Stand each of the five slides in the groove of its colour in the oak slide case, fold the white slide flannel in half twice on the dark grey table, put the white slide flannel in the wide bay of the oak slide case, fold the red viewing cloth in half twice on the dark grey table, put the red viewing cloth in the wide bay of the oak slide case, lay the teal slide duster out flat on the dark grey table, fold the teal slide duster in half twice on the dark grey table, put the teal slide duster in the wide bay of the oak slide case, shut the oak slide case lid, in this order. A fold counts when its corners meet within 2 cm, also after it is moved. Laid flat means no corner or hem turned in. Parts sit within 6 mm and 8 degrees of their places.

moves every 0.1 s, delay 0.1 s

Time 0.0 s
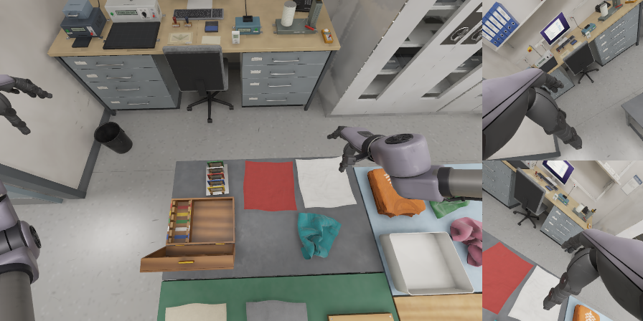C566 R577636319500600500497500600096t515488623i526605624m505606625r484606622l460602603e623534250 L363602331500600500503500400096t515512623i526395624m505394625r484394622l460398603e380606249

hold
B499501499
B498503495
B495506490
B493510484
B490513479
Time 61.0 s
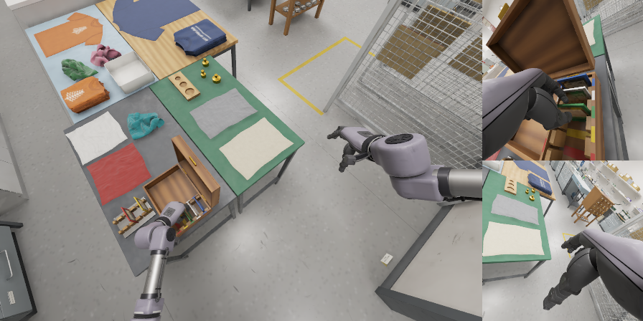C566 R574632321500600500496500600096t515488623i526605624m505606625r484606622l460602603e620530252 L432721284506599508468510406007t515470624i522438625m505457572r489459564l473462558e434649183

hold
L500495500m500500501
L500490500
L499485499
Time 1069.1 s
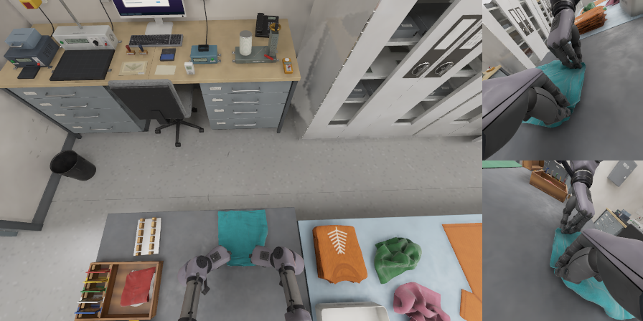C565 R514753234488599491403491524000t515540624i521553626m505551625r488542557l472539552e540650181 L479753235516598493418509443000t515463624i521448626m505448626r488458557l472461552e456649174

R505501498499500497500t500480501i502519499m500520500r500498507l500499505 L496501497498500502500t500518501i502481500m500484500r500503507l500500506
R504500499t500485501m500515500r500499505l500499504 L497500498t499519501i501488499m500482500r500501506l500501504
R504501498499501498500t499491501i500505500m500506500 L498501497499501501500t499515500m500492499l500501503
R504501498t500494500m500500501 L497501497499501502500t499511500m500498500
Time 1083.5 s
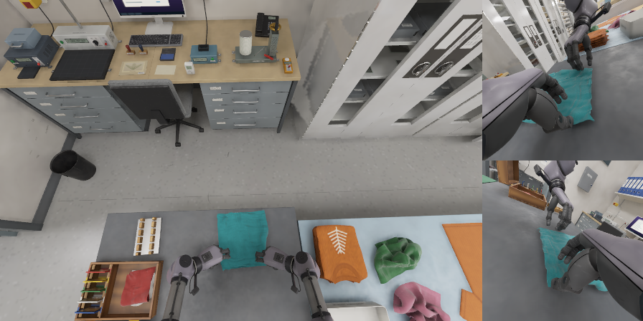C566 R522748234467594493414473542038t514519625i523573626m505572625r489540566l473537559e557650177 L475747236533594494421524443035t515479624i523428625m505428626r489460566l473462559e445650172

R510493518500500503500
R511494521501500503500
R510496520501500503500
R510496520501500503500
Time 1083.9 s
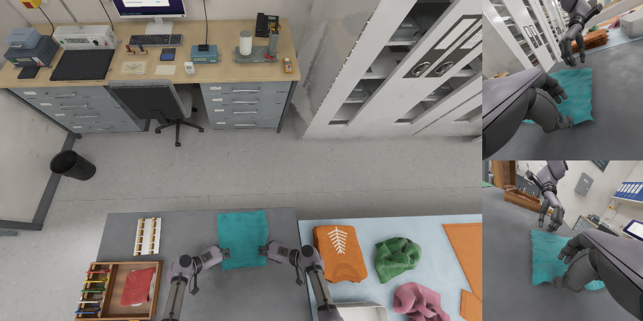C566 R525745241463593493414469542036t514521625i523573626m505572625r489540566l473537559e561651181 L475747236533594494421524443035t515479624i523428625m505428626r489460566l473462559e445650172

R509496519501500503500
R508497519501500503500
R506498518501500503500
R506498517501500503500
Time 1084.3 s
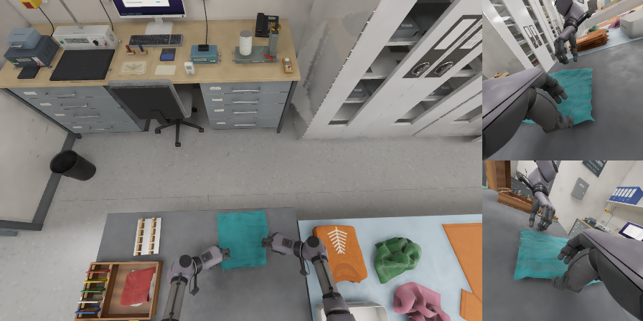C566 R529743249459591494416465541036t514521625i523573626m505572625r489540566l473537559e566652188 L475747236533594494421524443035t515479624i523428625m505428626r489460566l473462559e445650172

R506498516501500503500
R505499515
R504499514500500502500
R503499511500499502500
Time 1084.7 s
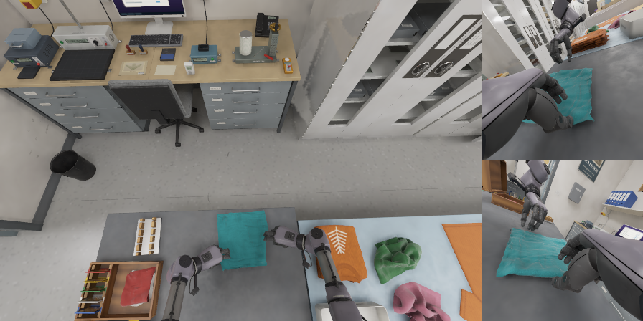C566 R531743257455589496417461541036t514521625i523573626m505572625r489540566l473537559e568653195 L475747236533594494421524443035t515479624i523428625m505428626r489460566l473462559e445650172

R502500507
hold
hold
hold
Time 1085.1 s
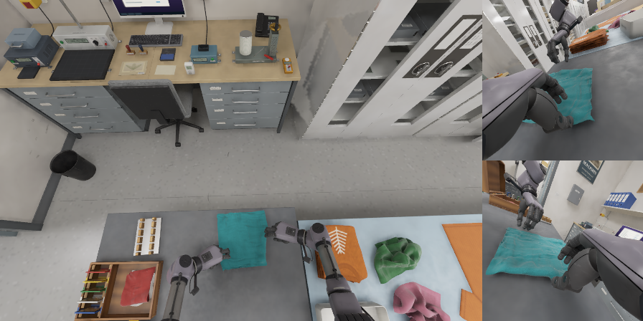C566 R532742260454589495418459540036t514521625i523573626m505572625r489540566l473537559e569654199 L475747236533594494421524443035t515479624i523428625m505428626r489460566l473462559e445650172

L505501493
L510501487
L511503484
L509505486
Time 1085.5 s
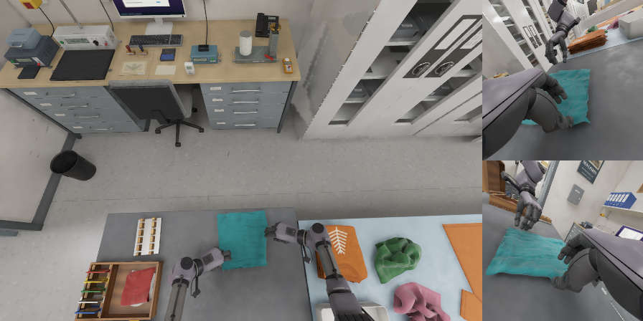C565 R532742260454589495418459540036t514521625i523573626m505572625r489540566l473537559e569654199 L476747234533594494421524444035t515479624i523428625m505428626r489460566l473462559e447649171

R500500500 L506507491
L504509494
L501508498
L500506499
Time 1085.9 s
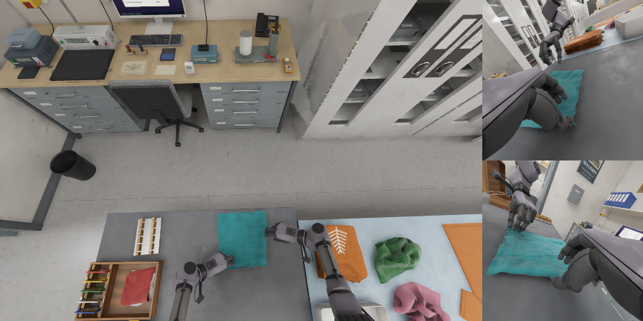C566 R532742260454589495418460540036t514521625i523573626m505572625r489540566l473537559e569654199 L480750229533594494421524443035t515479624i523428625m505428626r489460566l473462559e449648170

L500505500
L499504500
L497502500
L495501500
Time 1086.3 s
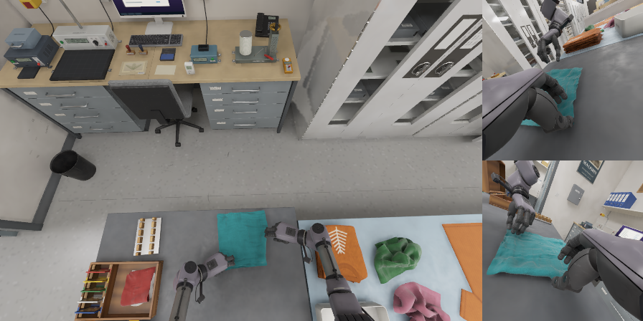C566 R532742260454589495418460540036t514521625i523573626m505572625r489540566l473537559e569654199 L480752229533594494421524444035t515478624i523428625m505428626r489460566l473462559e448649172

L494501500
L494500500
L494500500t499503501
L494501500
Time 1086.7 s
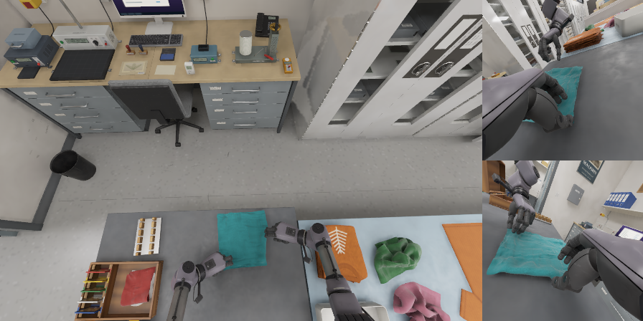C566 R532742260454589495418459540036t514521625i523573626m505572625r489540566l473537559e569654199 L478752229533594494421524443034t515477624i523428625m505428626r489460566l473462559e446649172

L494501500t499503500
L494501500
L494501500t499504500
L494500500
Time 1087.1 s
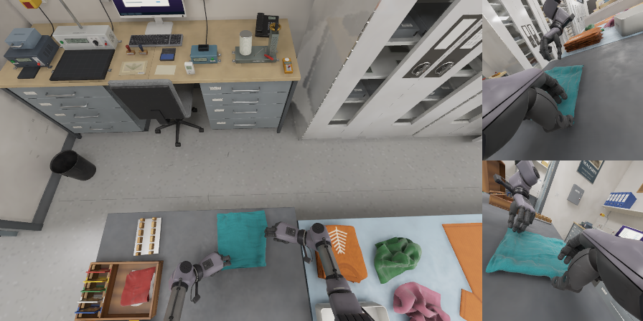C566 R532742260454589495418459540036t514521625i523573626m505572625r489540566l473537559e569654199 L475752229533594494421524443034t515477624i523428625m505428626r489460566l473462559e444649172

L496500500t499504501
hold
L500501500
Lt499503500
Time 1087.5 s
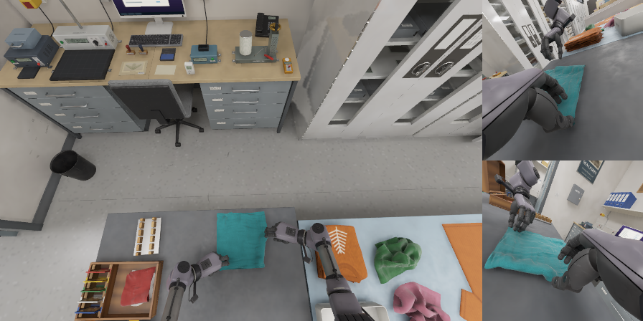C566 R532742260454589495418459540036t514521625i523573626m505572625r489540566l473537559e569654199 L474752229533594494421524443035t515478625i523428625m505428626r489460566l473462559e443649171

hold
L500499500t498504500
L500497500
L500494500500500499500
L500491500500499499500t501498500
L500490501500499499500
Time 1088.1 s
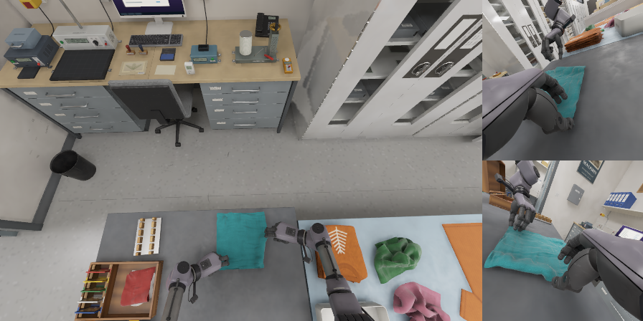C566 R532742260454589495418459540036t514521625i523573626m505572625r489540566l473537559e569654199 L474750229533594494421524443039t514482624i523428625m505428626r489460566l473462559e443649171

L500490502500499499500t501497500
L500491504501499498500
L499493504
L497493506500499498500
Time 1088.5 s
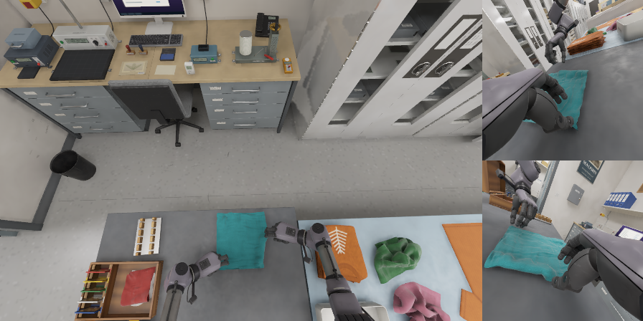C566 R532742260454589495418459540036t514521625i523573626m505572625r489540566l473537559e569654199 L474746230535594495423526442036t515479625i523428625m505428626r489460566l473462559e443648168

L497494509500498498500
L496494512
L495495513500499499500
L494496514501499498500
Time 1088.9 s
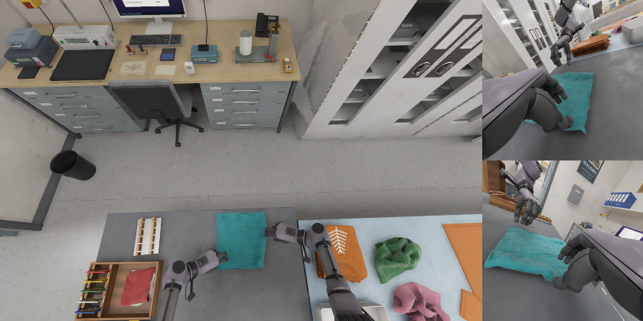C566 R532742260454589495418459540036t514521625i523573626m505572625r489540566l473537559e569654199 L473744233537593496424528441035t515478625i523428625m505428626r489460566l473462559e441648168

L494496515
L494497516500499499500
L494498516500499499500
L494499515500499499500
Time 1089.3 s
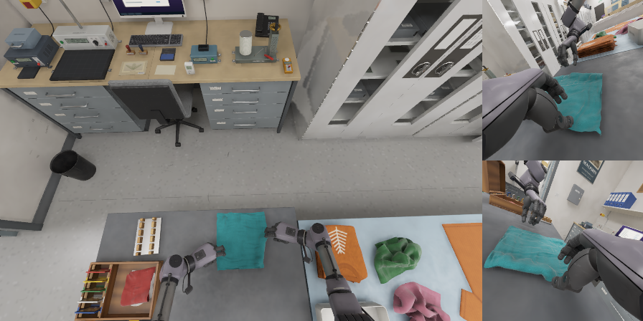C566 R532742260454589495418459540036t514521625i523573626m505572625r489540566l473537559e569654199 L470742240539592497426530440035t515478625i523428625m505428626r489460566l473462559e438649172

L494500512500499499500
L497500507
hold
hold
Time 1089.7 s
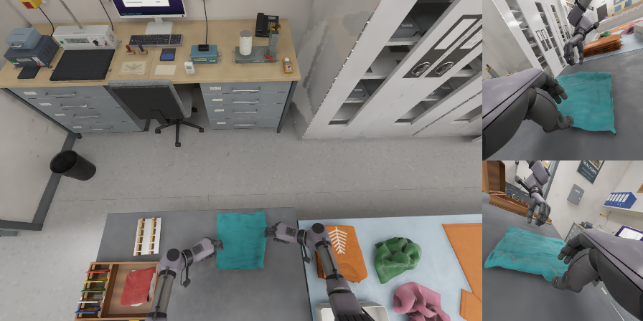C566 R532742260454589495418459540036t514521625i523573626m505572625r489540566l473537559e569654199 L468742245540591497427531439035t515478625i523428625m505428626r489460566l473462559e436651175

hold
R501500496501503501500
R501501493502505501500
R502502489502507502500
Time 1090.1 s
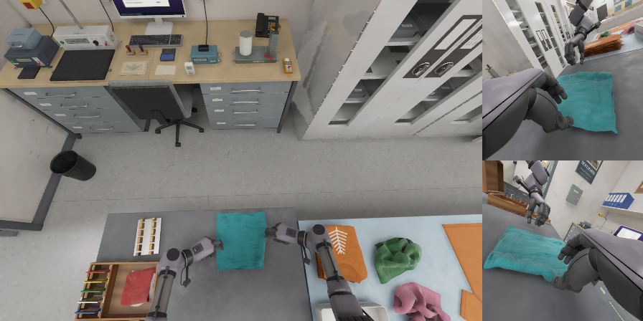C565 R532742259453588497419459542036t514521625i523573626m505572625r489540566l473537559e569654198 L468742245540592498427531439035t515478625i523428625m505428626r489460566l473462559e436651175

R502502490503508502500
R503502489503508502500
R502502487503509503500
R502502486503509503500
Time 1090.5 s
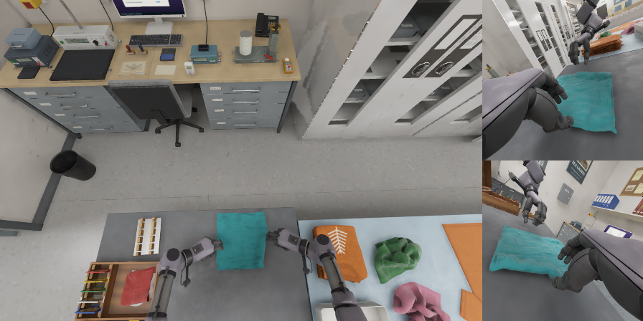C566 R533743255451587506426454549036t514521625i523573626m505572625r489540566l473537559e571652191 L468742245540591498427531439035t515478625i523428625m505428626r489460566l473462559e436651175

R502502485504510503500
R501503485504510503500
R501503485504510503500
R500503486504510503500
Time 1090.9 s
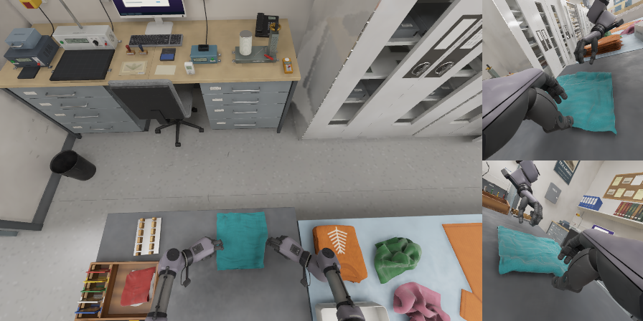C566 R534744249449584518436449557036t514521625i523573626m505572625r489540566l473537559e573650185 L468742245540591498427531439035t515478625i523428625m505428626r489460566l473462559e436651175

R500503486503510503500
R500503486503510503500
R501504486504510503500
R500504486503510503500
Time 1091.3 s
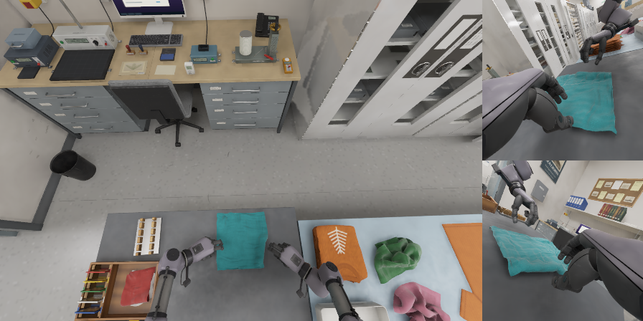C566 R534745243449581530447443563036t514521625i523573626m505572625r489540566l473537559e573649181 L468742245540592498427531439035t515478625i523428625m505428626r489460566l473462559e436651175

R500503487503509503500
R499503488503508503500
R500503489503508502500
R499503490502507502500
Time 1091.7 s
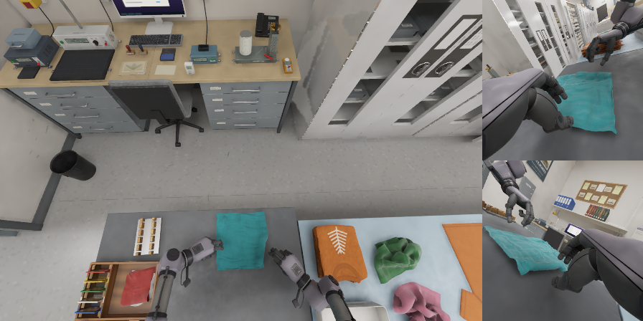C566 R534747238451577541458438566036t514521625i523573626m505572625r489540566l473537559e572649181 L468742245540592498427531439035t515478625i523428625m505428626r489460566l473462559e436651175

R500503492502506502500
R500502496
hold
hold
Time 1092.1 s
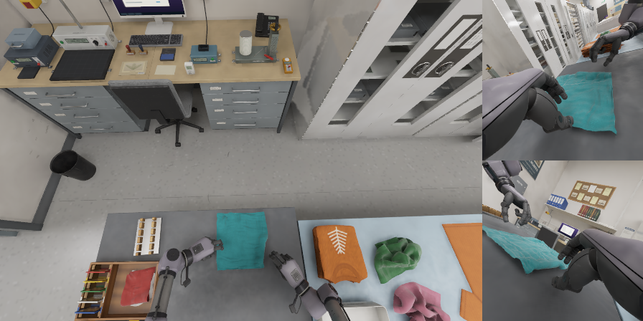C566 R534748235452575546464436568036t514521625i523573626m505572625r489540566l473537559e570650182 L468742245540592498427531439035t515478625i523428625m505428626r489460566l473462559e436651175

hold
R500499501499497498500
R500498502498495495500
R500497503497494493500
R500496503497493492500
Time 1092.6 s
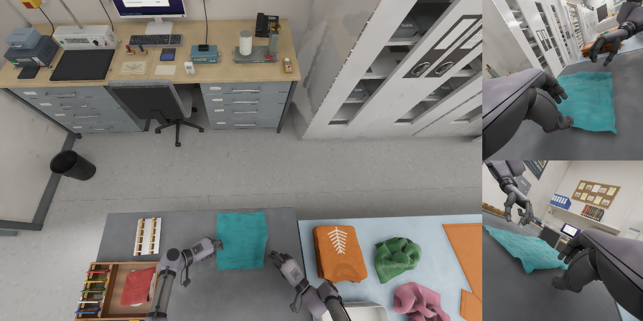C566 R534747236453577543459438567036t514521625i523573626m505572625r489540566l473537559e571649180 L468742245540591498427531439035t515478625i523428625m505428626r489460566l473462559e436651175

R500496503497492492500
R500497504496491491500
R499497504496491490500
R499497504496490490500
